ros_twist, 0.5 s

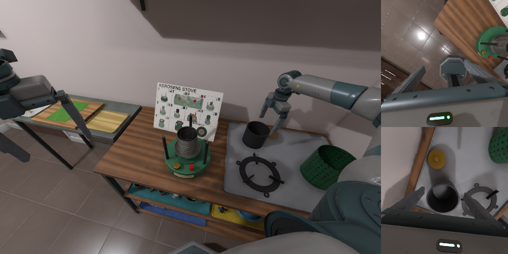R 511 -647 149, 0 0 -100, -95 32 0, 128. L 483 204 396, 0 0 -100, 20 -98 0, 128. Base. Camera 131 -33 690, 67 -27 -70, -37 -93 0

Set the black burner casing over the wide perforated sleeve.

right_twist: {linear: {x: 0.011, y: 0.035, z: -0.088}, angular: {x: 0.00, y: 0.00, z: 0.00}}
right_gripper: {position: 0.128}
left_twist: {linear: {x: 0.000, y: 0.000, z: 0.000}, angular: {x: 0.00, y: 0.00, z: 0.00}}
left_gripper: {position: 0.128}
cmd_vel: {linear: {x: 0.000, y: 0.000}, angular: {z: 0.000}}
